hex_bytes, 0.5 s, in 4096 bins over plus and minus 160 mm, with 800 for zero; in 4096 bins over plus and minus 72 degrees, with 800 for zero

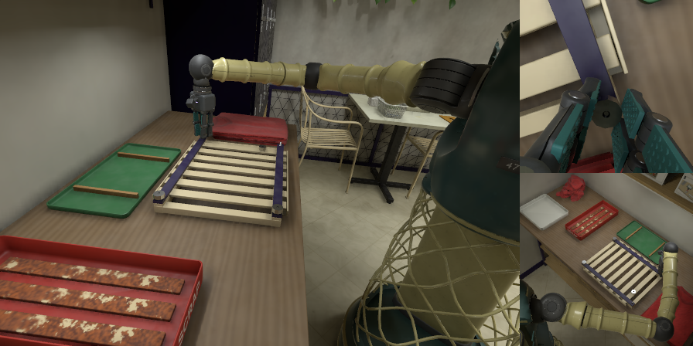R -186 394 998, 0 100 0, -75 0 66, 24. Base. Camera 457, 4 49 87, 100 -8 0

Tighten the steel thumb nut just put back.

8008008007FF7F6E0AD37800800800
